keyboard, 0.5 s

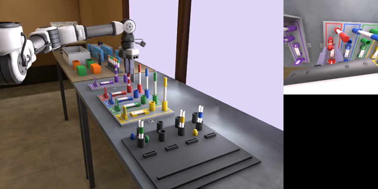R -68 313 1126, 0 100 0, 66 0 -75, 22. Base. Camera 1239, 0 36 93, 100 1 0

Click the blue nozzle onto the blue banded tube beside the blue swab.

> d3 r31 s40 x7
